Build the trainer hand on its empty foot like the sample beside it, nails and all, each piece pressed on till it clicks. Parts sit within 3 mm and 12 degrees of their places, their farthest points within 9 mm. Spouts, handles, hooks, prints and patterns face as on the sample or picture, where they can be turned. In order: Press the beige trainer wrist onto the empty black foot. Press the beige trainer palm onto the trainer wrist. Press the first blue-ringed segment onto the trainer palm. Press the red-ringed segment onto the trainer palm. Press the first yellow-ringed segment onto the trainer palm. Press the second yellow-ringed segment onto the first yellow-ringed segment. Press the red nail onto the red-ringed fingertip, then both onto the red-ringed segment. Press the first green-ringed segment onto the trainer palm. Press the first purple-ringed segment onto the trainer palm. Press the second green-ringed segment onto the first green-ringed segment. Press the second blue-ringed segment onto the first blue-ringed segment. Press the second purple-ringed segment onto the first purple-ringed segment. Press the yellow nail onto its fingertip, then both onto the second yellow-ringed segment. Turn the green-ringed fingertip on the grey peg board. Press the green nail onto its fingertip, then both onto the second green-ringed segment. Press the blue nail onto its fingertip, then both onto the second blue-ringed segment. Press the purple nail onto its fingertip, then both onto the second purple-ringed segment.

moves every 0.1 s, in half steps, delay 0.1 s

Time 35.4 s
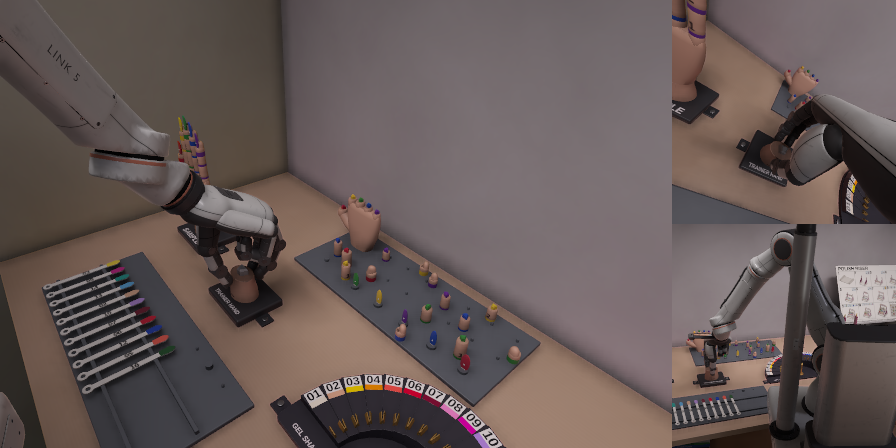C532 R462620400499600500582501557034t521538677i534592679m509593678r485561579l469559572e420475315

Rt500493500i500508500m500508500r500498505l501497503
Ri500509500l500498504
Rr500498510l501497508
Ri500502500r500498507l501500505
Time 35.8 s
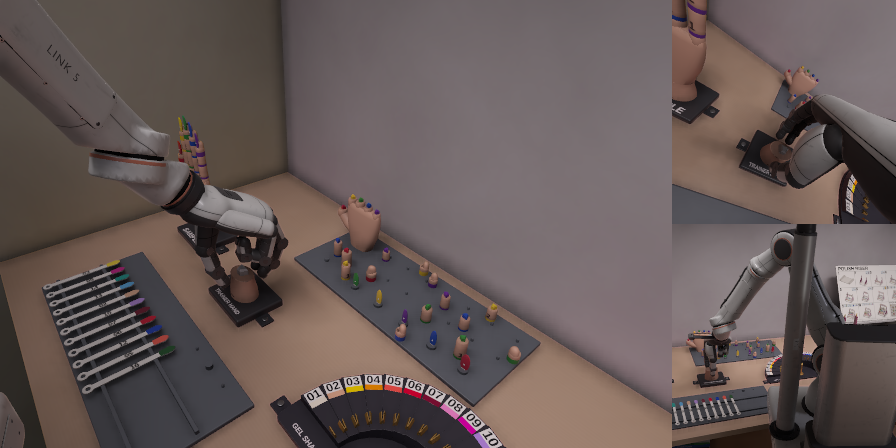C532 R462620400499600500582501557048t521532677i534601678m509601678r485559584l469557576e420475315

Rt501500500r500500505l501500503
Rr500500503l501500502
Rr500500503l500500502
Rl500500502
Rr500499502l501500502
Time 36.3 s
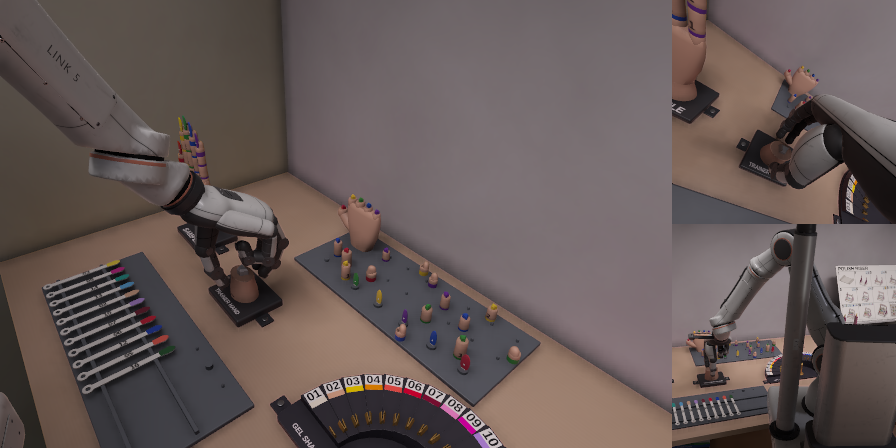C532 R462620400499600500582501557049t522531677i534601678m509602678r486558591l469556582e420475315

hold
Rl501499502
R499490497t500501500i499498500
R499472497t500510498i499494499m500496499r500500499l500500499
R502458501t500502500i500497500m500498500r500500501l500500501
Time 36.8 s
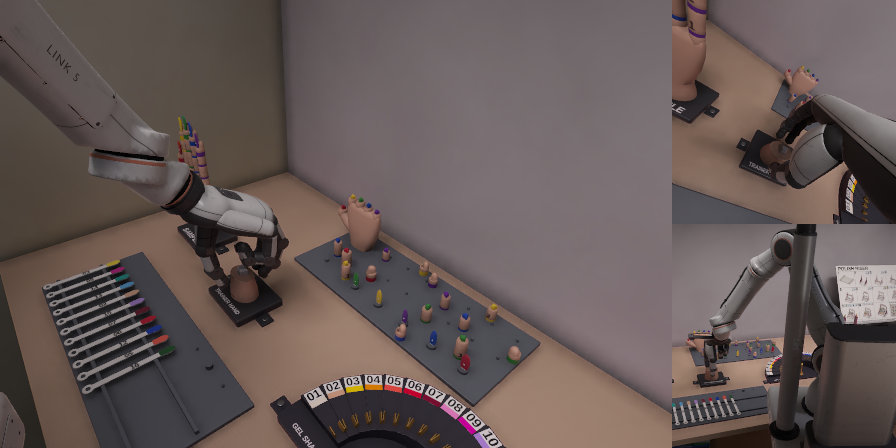C532 R462619400499600500582501557049t522531677i534601678m509602678r486557593l470555584e420474314

R509450504t500508499i500495499m500496499r500500499l501500500
R523450513t501517496i499491498m500492498r500501496l501500497
R542450528t500499501i500501500m500499501r500501500l501500500
R559452543500498500500r500500502
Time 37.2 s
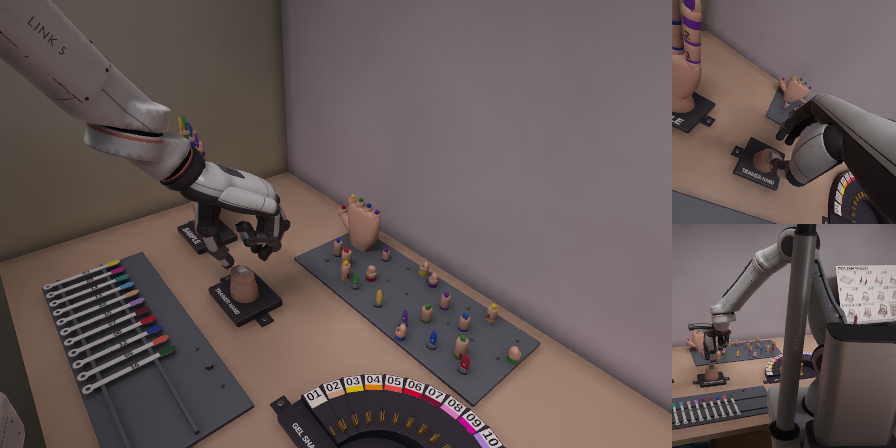C532 R464610402499600500582501557032t522542675i533594677m509596677r486557592l470556583e419471309

R573458552r500500503
R581464558501496498500m500502500l500500501
R584470561
R586474562502496496500
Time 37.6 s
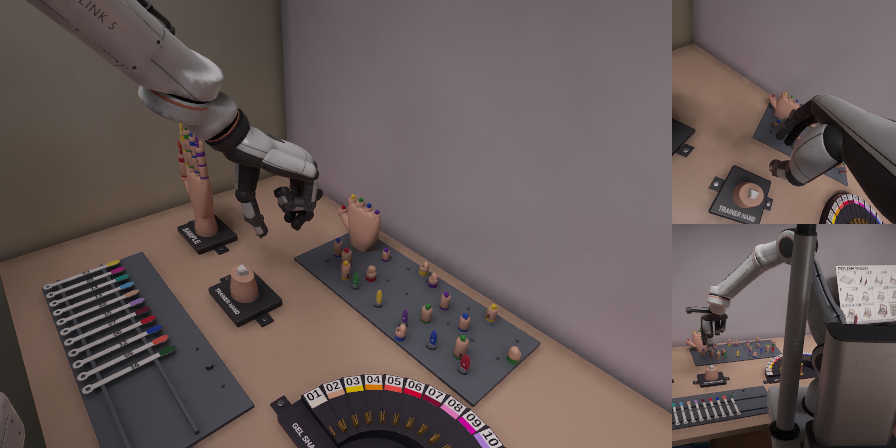C532 R479601413499600499581501558041t521536677i534598678m509598678r486557594l470555584e425474313

R588478561502496496500
R588482561504496497500
R587488560
R581494558
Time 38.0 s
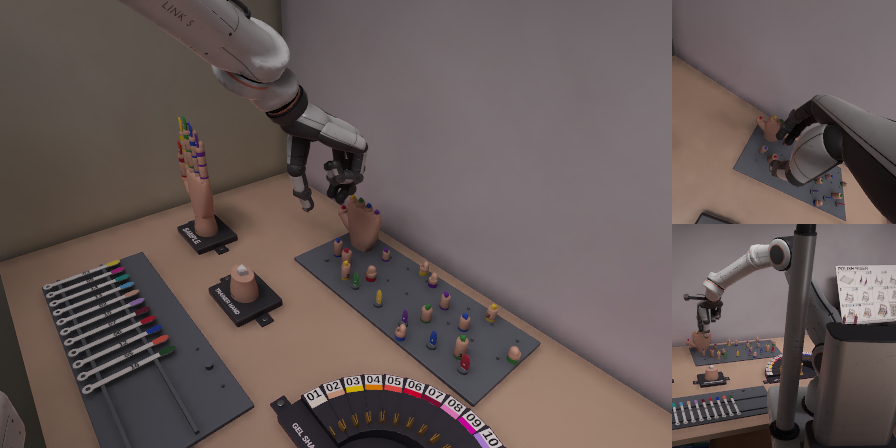C532 R498597428499600499580501561041t521535677i534598678m509598678r486557594l470556585e434483322

R571500551502498496500
R556506537
R535512523
R519512511
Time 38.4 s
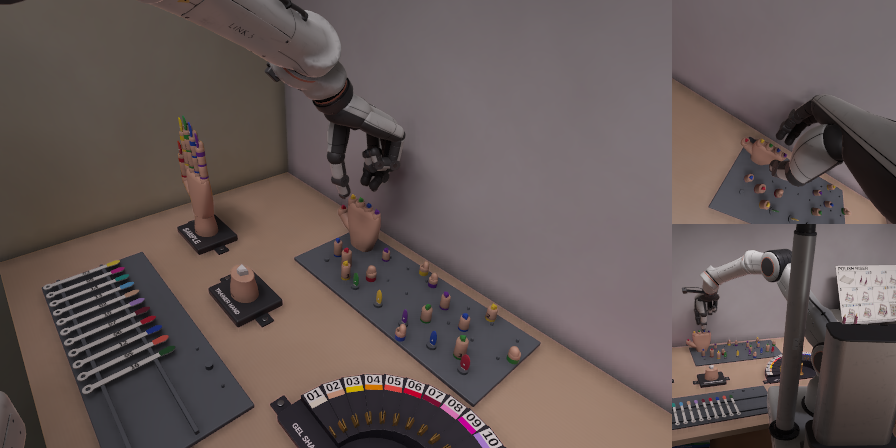C532 R514597439499600499579501562041t521535677i534598678m509599678r486557594l470556585e443496330

hold
R500498500
hold
hold
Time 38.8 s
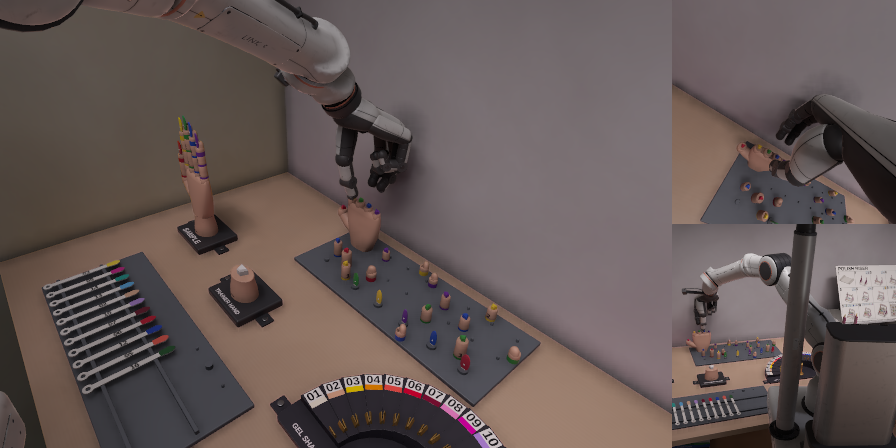C532 R517599441500600500579500562042t521535677i534598678m509599678r486557594l470556585e444499332

hold
hold
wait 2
R502504496
R502514496
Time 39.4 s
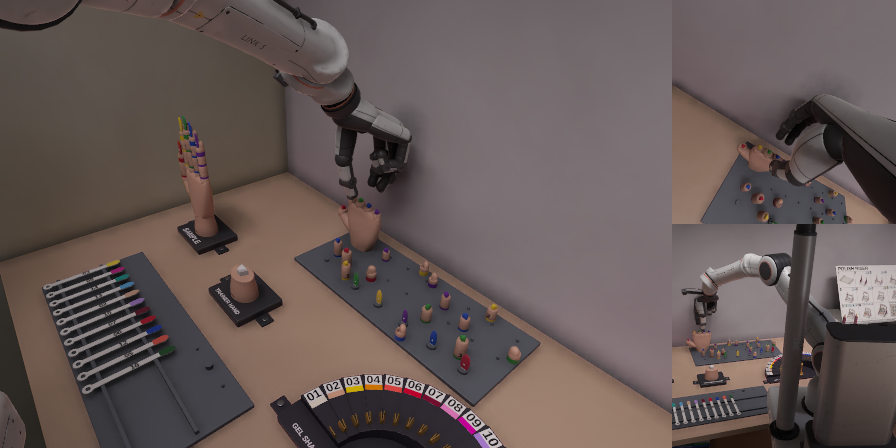C532 R516599441501600500579500561042t521535677i534598678m509599678r486557594l470556585e444499332

R501522498
R499526497
R499530497
R499530497
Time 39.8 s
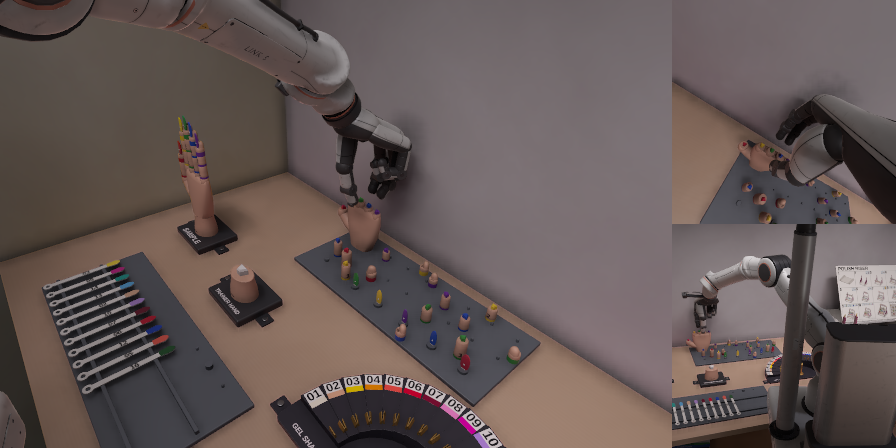C532 R517604441500600500579500562042t521535677i534598678m509599678r486557594l470556585e445501333

R499528497
R499526497502502501500
R499518497
R499512497t500505500i500497500m500497500
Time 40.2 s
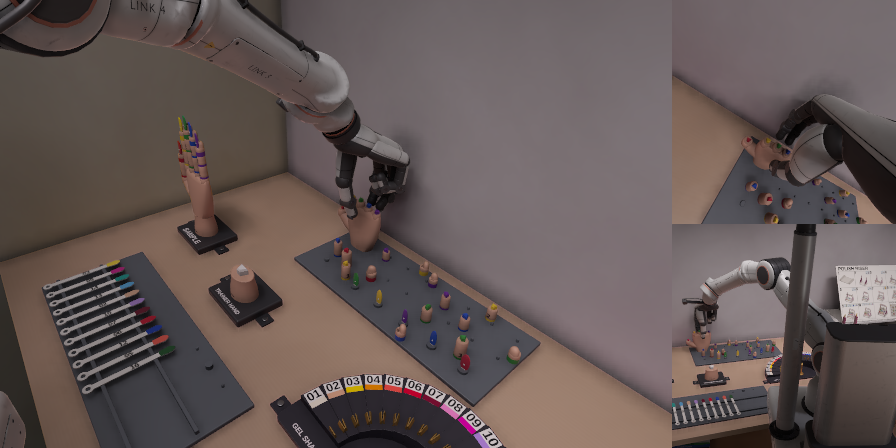C532 R517610441500600500579500561042t521535677i534598678m509599678r486557594l470556585e446504335

R499508497t500507500i500495500m500495500
R499504497t500507500i500495500m500495500
Rt500506500i500495500m500495500
Rt500505500i500495500m500495500
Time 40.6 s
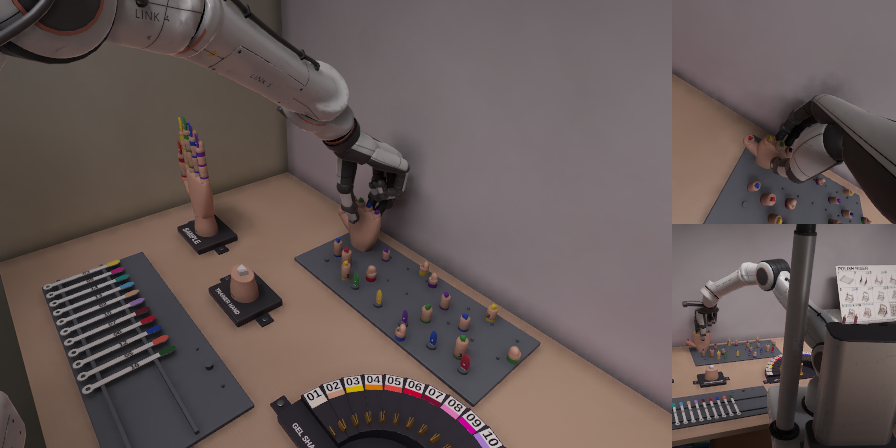C532 R517613441500600501579500561031t522541677i534593678m509594678r486557594l470556585e446505335

R499498497t500505500i500495500m500495500
Rt500501499i500495500m500495500
Ri500495500m500499500
Rt501510497i499496499m500496498r500500498l500500499
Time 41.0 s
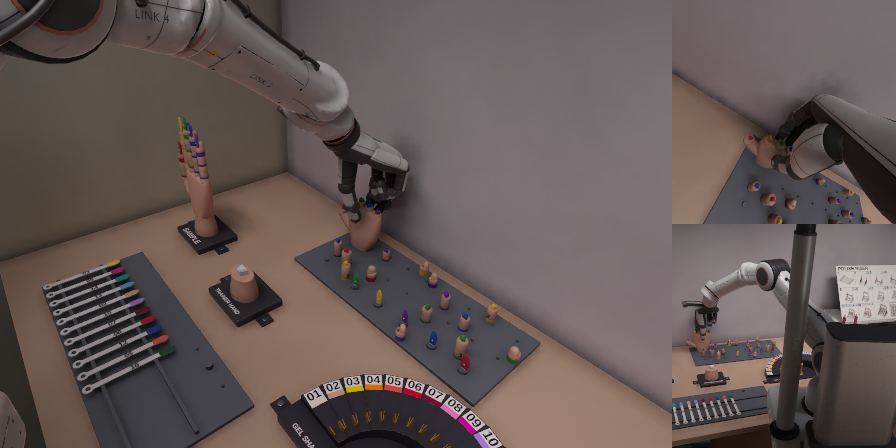C532 R517613441500600501579500561022t522545677i534588678m509589678r486557594l470556585e446505335

Rt502521494i499494497m500493496r500500496l501500496
Rt503529491i498491496m499490495r500500496
Rt502526492i498489496r500500496l501501496
Rm499489496r500500496l501501496
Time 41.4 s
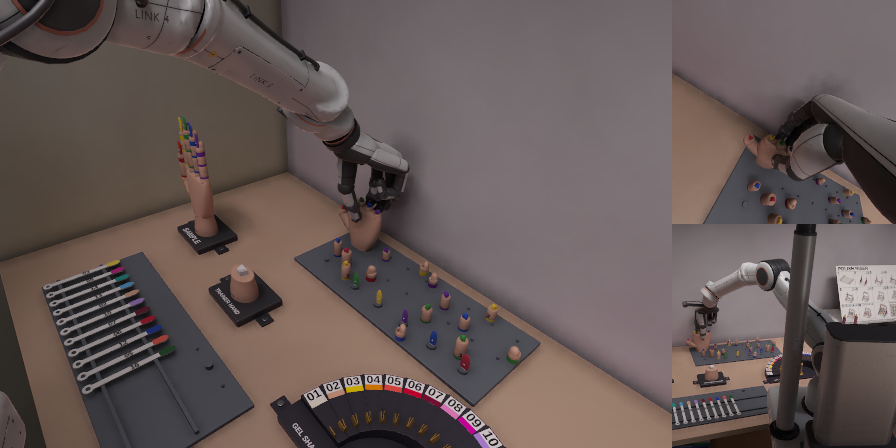C532 R517613441500600501579500561019t522547676i534588678m509589677r486557590l470556581e446505335

Rr500500496
Rr500501496l501501497
R499494497r500501496l500501497
R499480497
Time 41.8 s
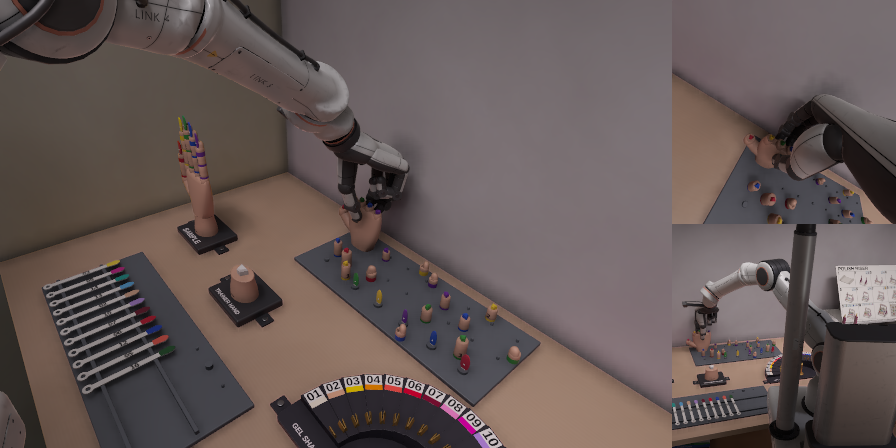C532 R517613441500600501579500561019t522548676i533588678m508589678r486557586l470557577e446505335

R497462496r499501496l500501497
R489444490
R477436483
R461434471r500502498l500501499
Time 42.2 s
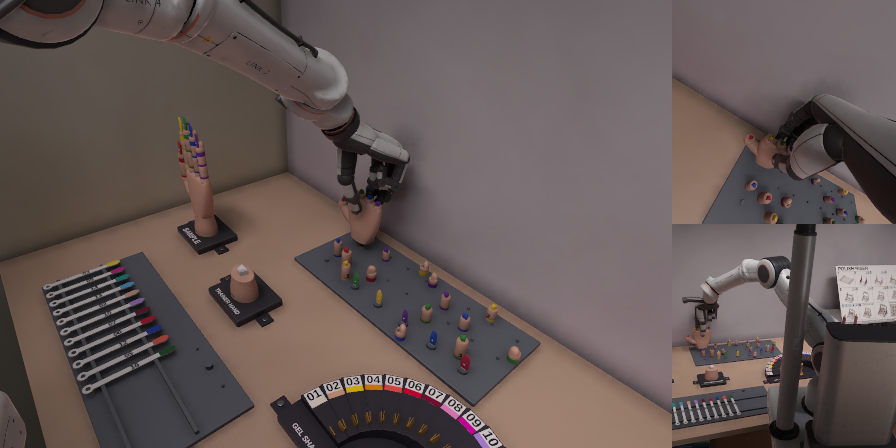C532 R516606440500600501579499561019t522548676i533588678m508589678r486558581l470558574e445501333

R445440457498500499500
R430448447
R422458441
R417470437
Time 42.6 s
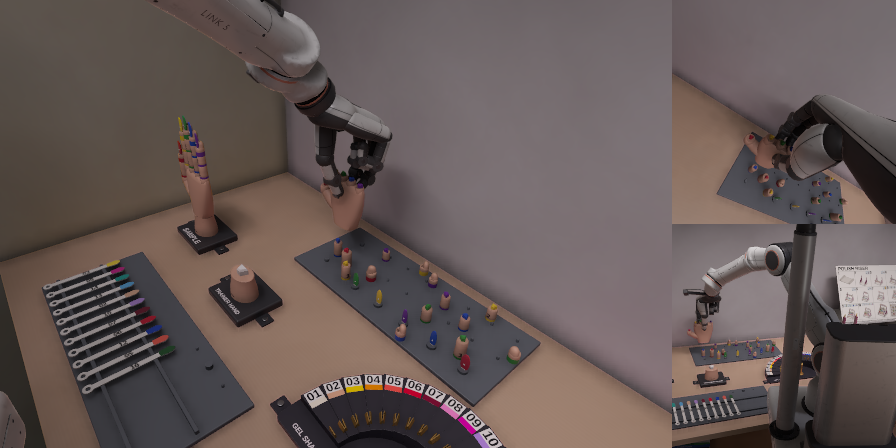C532 R505594432501600501579498561019t522548676i533588678m508589678r486560580l469559573e437486324

R413478435
R413484435
R413490435496502503500
R412496432
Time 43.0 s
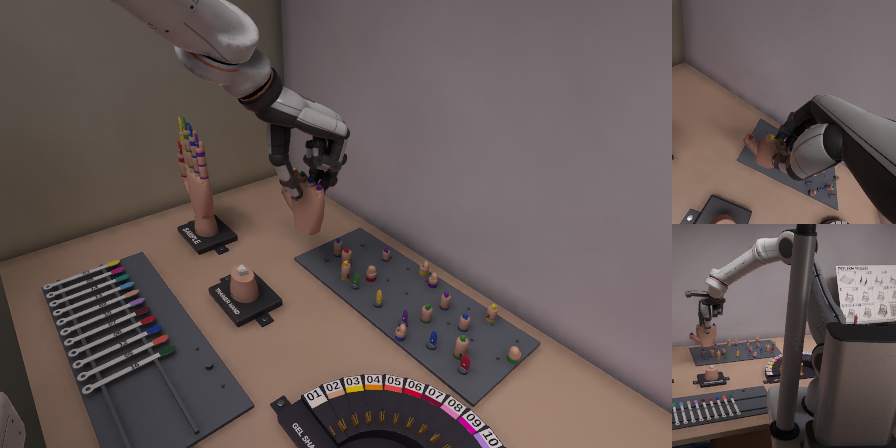C532 R487589419502600501579498561019t522548676i533588678m508589678r486560580l469559573e426473311

R413502435
R425508443
R438514453
R456518466
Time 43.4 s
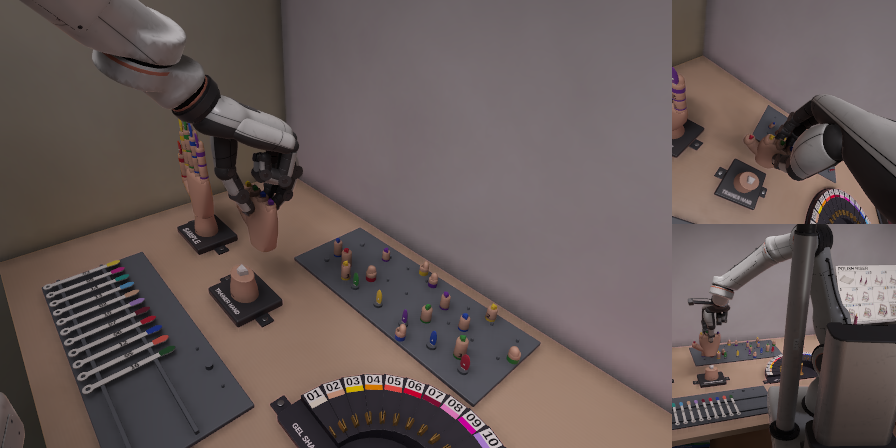C532 R469589405502600501580498560019t522548676i533588678m508589678r486560580l469559573e417467299

R471518477
R485512489499500502500
hold
R501498498
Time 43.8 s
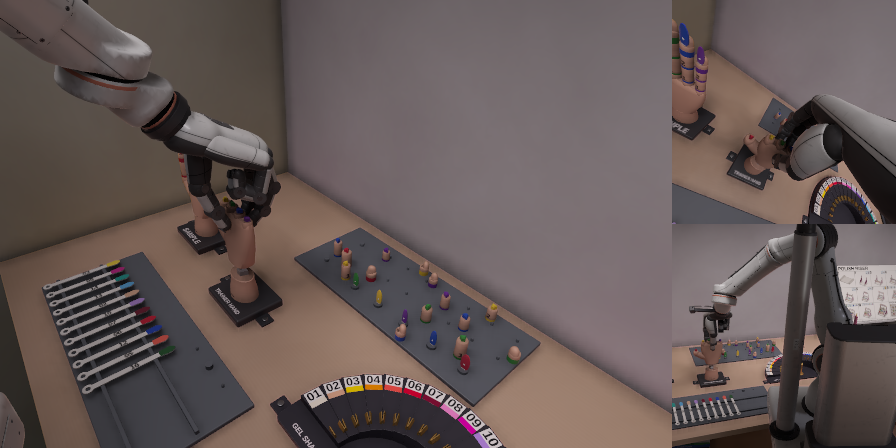C532 R462592400501600500580499560019t522548676i533588678m508589678r486560580l469559573e415465296

hold
hold
hold
hold
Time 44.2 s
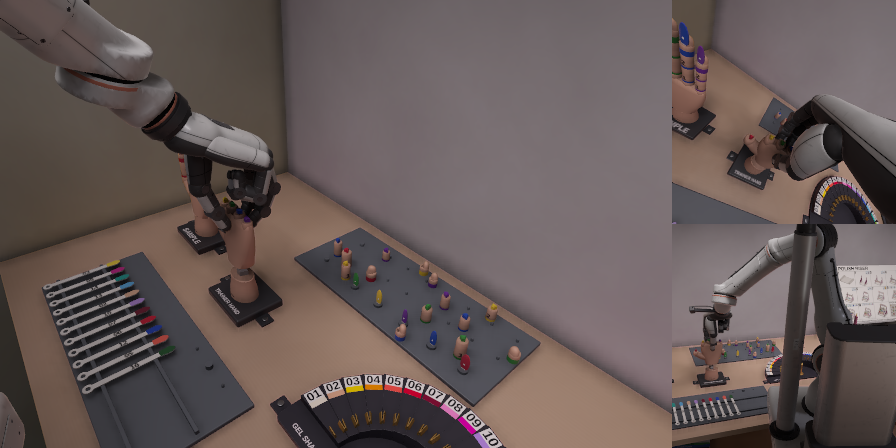C532 R462592400501600500580499560019t522548676i533588678m508589678r486560580l469559573e415466297

R499502497t501523492i498488496r499501499
R499506497
R499510497502502501500
R499510497
R500508496
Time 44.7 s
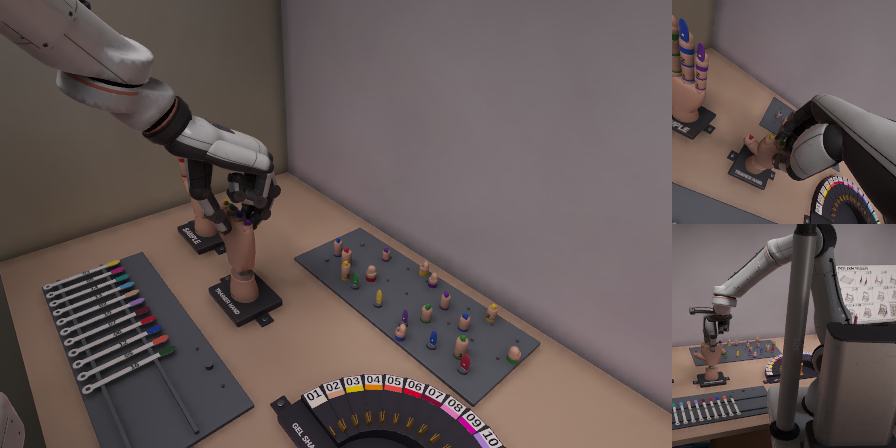C532 R462594400501600501580499559019t521548676i533588678m508589678r485560579l469559573e416466297

R499506497
R499506497
R499508497
R499508497
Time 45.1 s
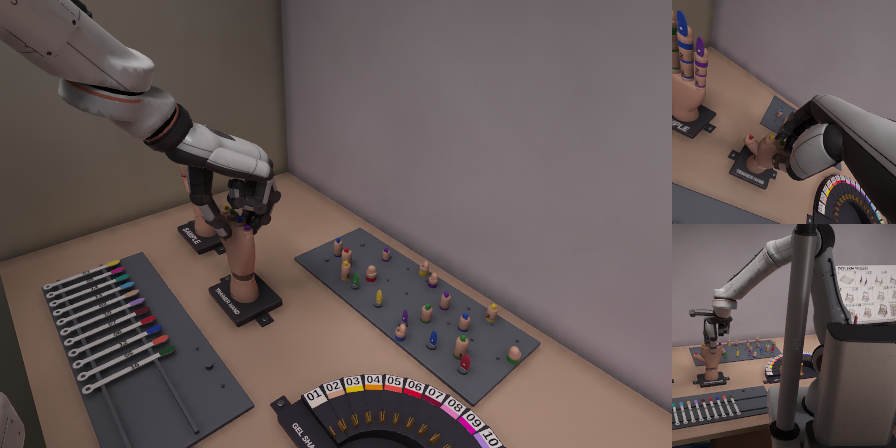C532 R462596400500600501581499559019t521548676i533588678m508589678r485560579l469559573e416466299

R499506497
R501506498
R501506498
hold
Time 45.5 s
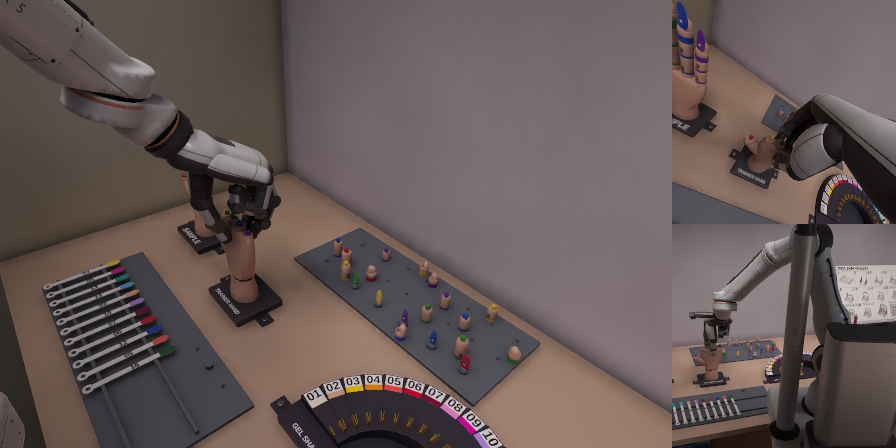C532 R462598400500600501581499559019t521548676i533588678m508589678r485560579l469559573e416467300

hold
hold
R499502497t502528490i498485495m500486494r500501500
R499506497t503538484i497480493m499481491
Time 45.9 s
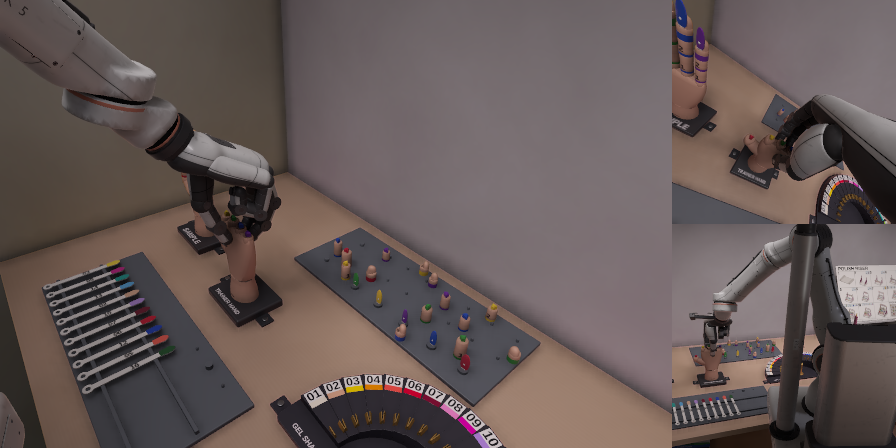C532 R462599400500600501581499559019t521548676i533588678m508589678r485560579l469559573e416467300

R501510498t504540483i497479492m499480491
R501516498
R499522497t504540483
R500528496t505541482i497480493
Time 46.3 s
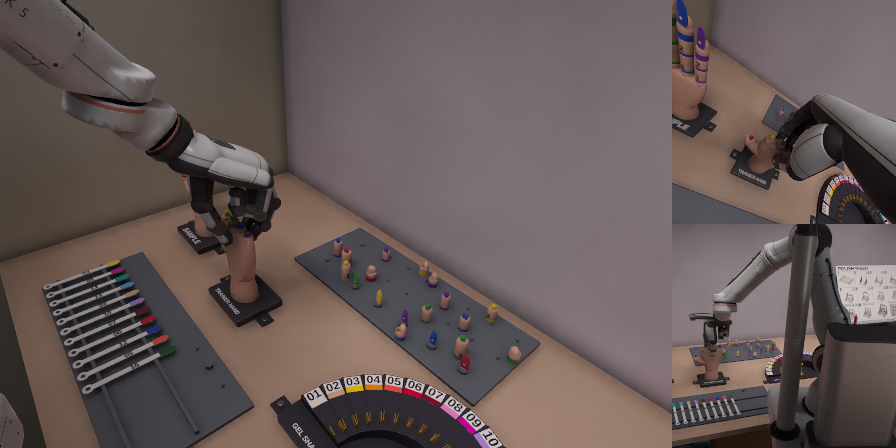C532 R462599400501600501581499559018t521548676i533587677m508588677r486561580l469559573e417467301

R501532494
R502534496
R502534496
hold
hold
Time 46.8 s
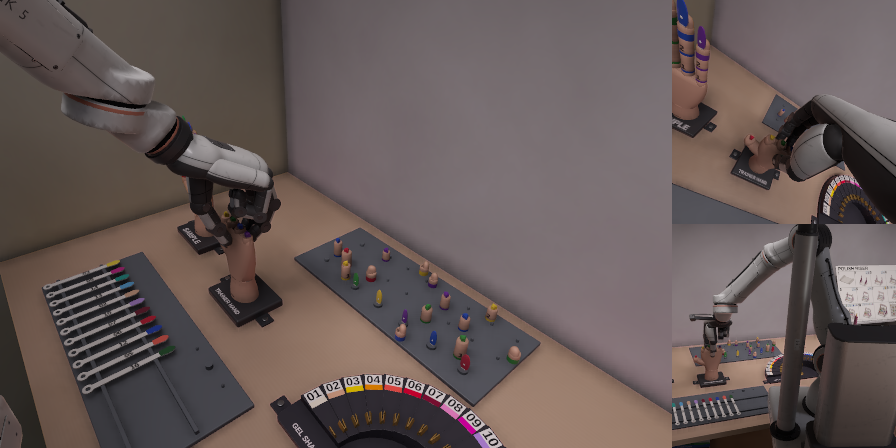C532 R462600400501600502581498559018t521548676i533587677m508588677r486561580l469559573e417467301

R502524496
R502514496
R502504496
R502498496
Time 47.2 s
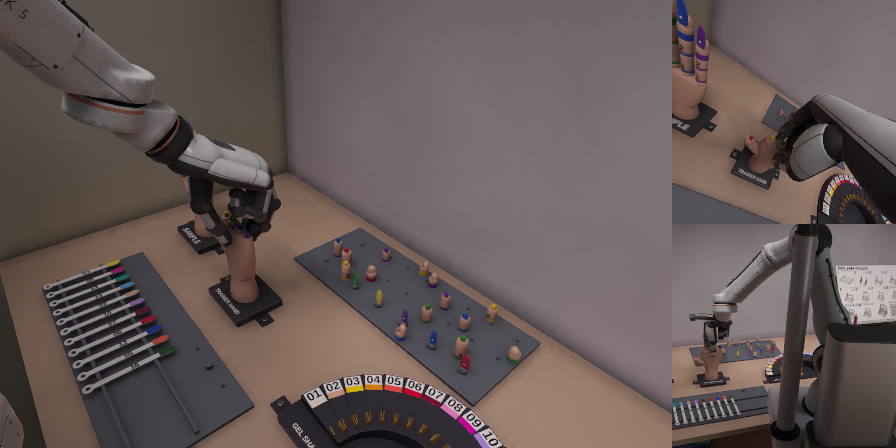C532 R462600400500600501581499559018t521548676i533587677m508588677r486561580l469559573e417467301

R501494498
R501492498
hold
R501492498
hold
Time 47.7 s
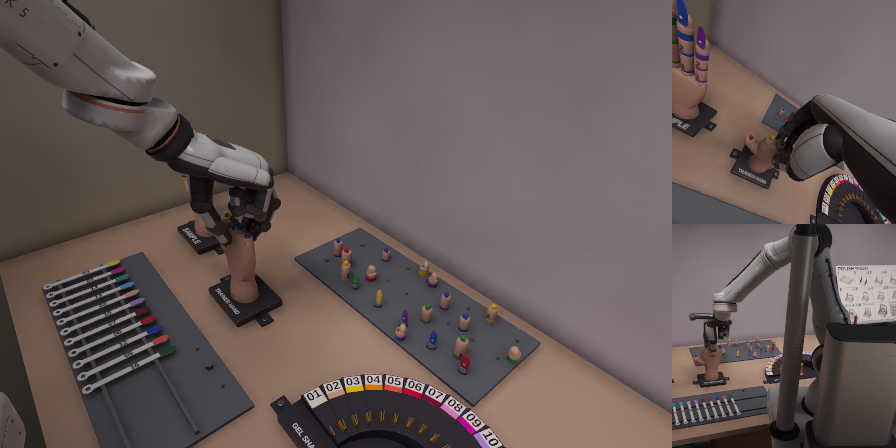C532 R462599400500600501581499559018t521548676i533587678m508588677r486561580l469559573e416467300

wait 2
Rt502522493i499490497m500490496
Rt500501500i500499500m500499500
Rt500499500i500501500m500501500
Rt500499500i500502500m500502500
Rt500499499i500503499m500502499
Rt500499499i500503500m500503500
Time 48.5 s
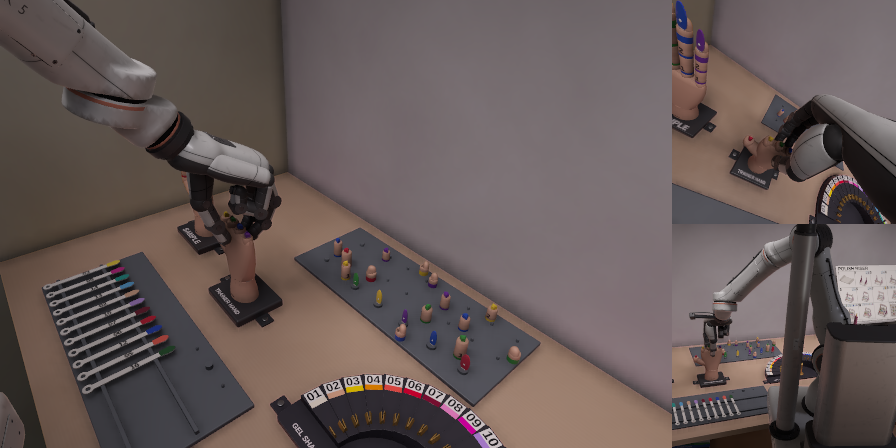C532 R462598400500600501581499559023t521544677i533588678m508589678r486561580l469559573e416467300

Rt500491499i500508500m500508500r500497504l501498503
Rt500492500i500506500m500506500r501496505l500498504
Ri500504500m500504500r500498509l501497508
Rr500499506l500499505
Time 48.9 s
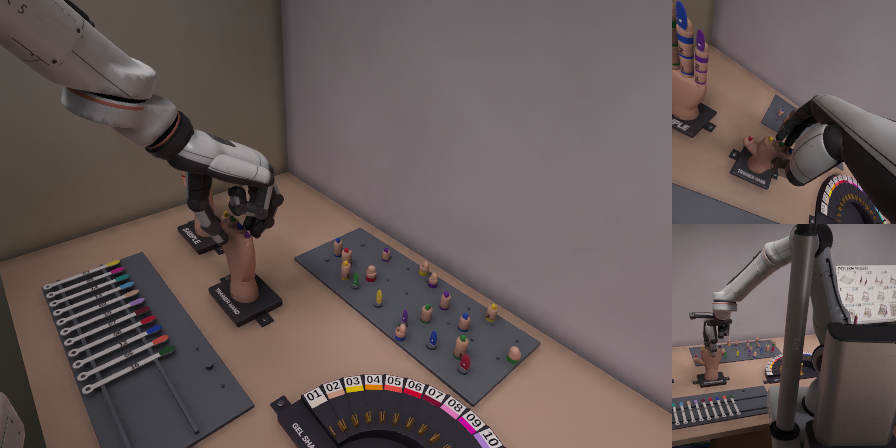C532 R462598400500600501581499559037t521538676i533595678m508596677r486558583l469558575e416467300

Ri501501501l500500504
Rr500500503l501500502
Rr500500503l501500502
Rr500500503l501500502
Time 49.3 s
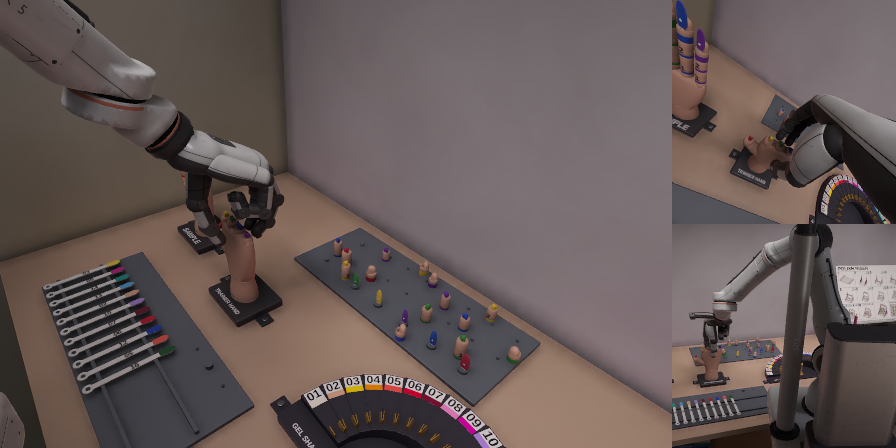C532 R462599400500600501581499559040t521536676i534597678m508597677r486557589l469557581e416467300

Rr500500503l500500502
R499494497t501494501i500506500m501507501
R499488497t501489501i500512500m501512501l500499501
R501476498t500484500i500516499m500516500l501499501
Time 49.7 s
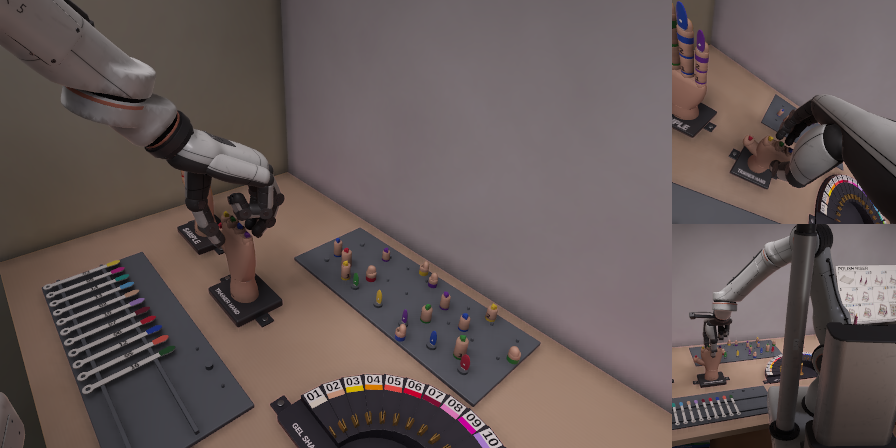C532 R462598400500600501581499559046t521533677i534600678m509600678r486557593l469556584e416467300

R501464498t500482500i500517500m500517500
R499458497t500482500i500517500m500517500
R499456497t500482500i500517500m500517500
R501456498t500482500i500517500m500517500
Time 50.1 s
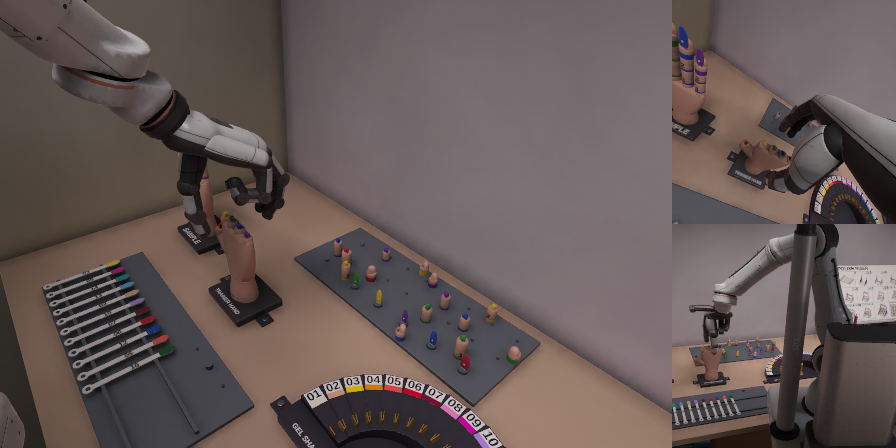C532 R462590400501600501581499559090t521511677i534622678m509622678r486557594l470555585e415465296

R501462498t500482500i500517500m500518500
R501470498t500483499i499516500m500518500
R499482497t500488498i499510499m500513500
R499488497i500506498
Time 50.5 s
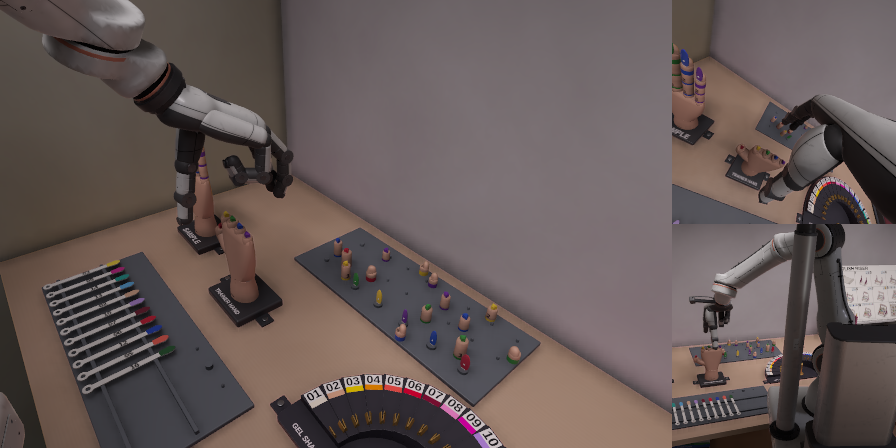C532 R462583400501600501581499559135t521489676i534646678m509645678r486557594l470555585e414464291

Ri500503499
R501498498
hold
hold
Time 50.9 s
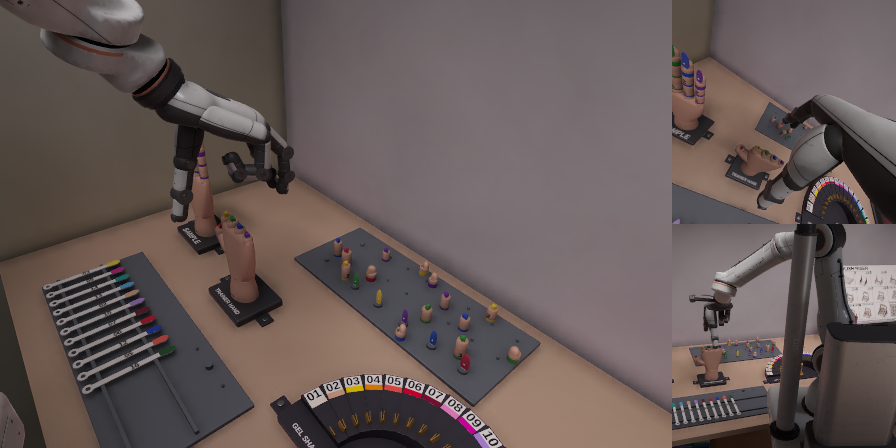C532 R462582400500600501581499559136t521484675i533647678m509649678r486557594l470555585e414464291

Rm500499500
Ri496501499m498475498
Ri492501499m497437479
Ri490501499m499421445
Ri492504498m502444435
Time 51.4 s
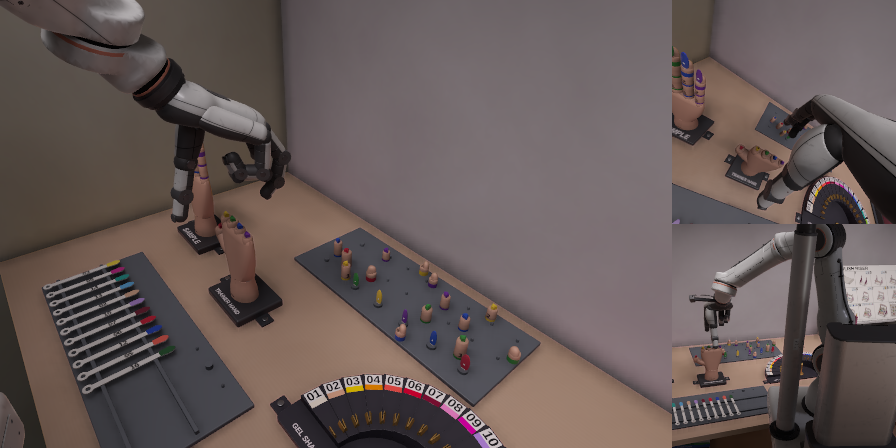C532 R462582400500600501581499559118t521484675i527644678m506601667r486557594l470555585e414464291

Rm502477451
hold
hold
hold
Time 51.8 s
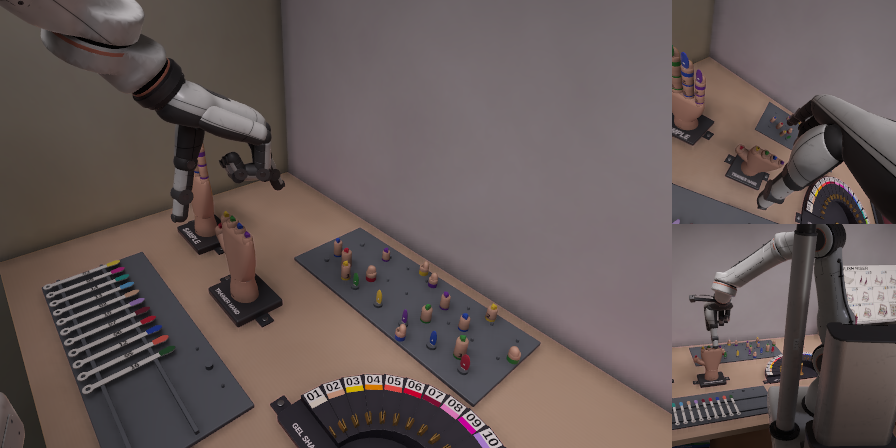C532 R462582400500600501581499559100t521484675i521648676m508562607r486557594l470555585e414464291

R501496498t500505502i500495502m500500499
R503492499t500511502i500489502
R506490501t500512501i500489501
R508492502t500512500i500490500
R510496502500502500500i500489500
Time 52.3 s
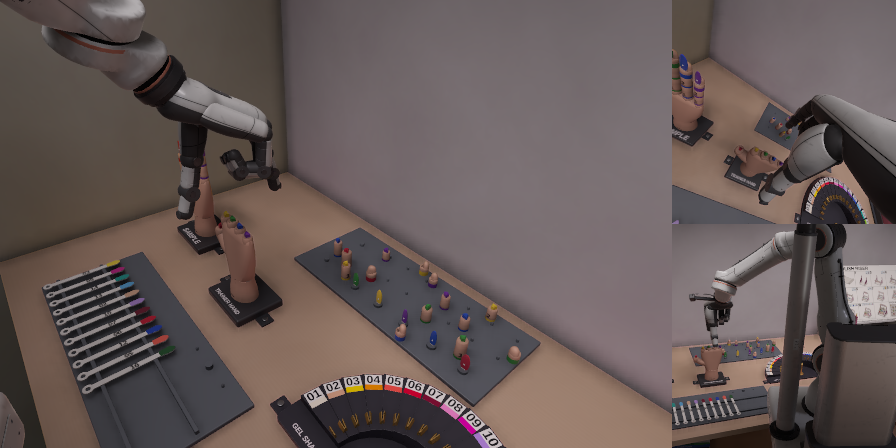C532 R463581400500600501581499559086t521492677i521638678m509562605r486557594l470555585e414464291

R512498503i500488500
R514500504t500502498i500488500
R517500506t500508500i500489500
R518502508t500513500i500488500
